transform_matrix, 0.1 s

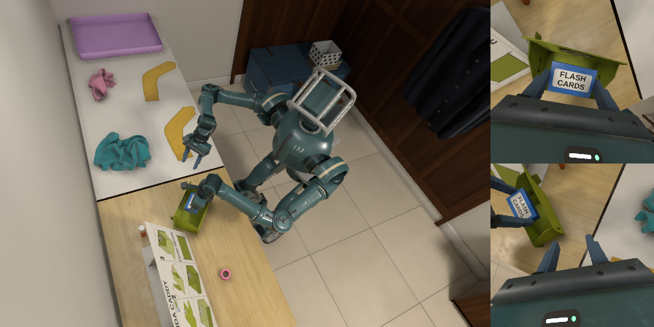R 528 -146 189, 45 23 -86, 45 -89 0, 50. L 583 11 142, 20 -22 -95, -73 -68 0, 79. Base. Camera 866 494 1300, -42 -39 -82, -84 52 18
right matrix: 0.772 0.452 0.446 0.528 0.389 -0.892 0.231 -0.146 0.502 -0.004 -0.865 0.189; gripper: 0.050
left matrix: 0.652 -0.731 0.202 0.583 -0.696 -0.682 -0.223 0.011 0.301 0.005 -0.954 0.142; gripper: 0.079
base: 0.000 0.000 0.000

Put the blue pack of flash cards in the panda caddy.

left matrix: 0.651 -0.731 0.203 0.588 -0.696 -0.682 -0.223 0.005 0.302 0.004 -0.953 0.096; gripper: 0.076
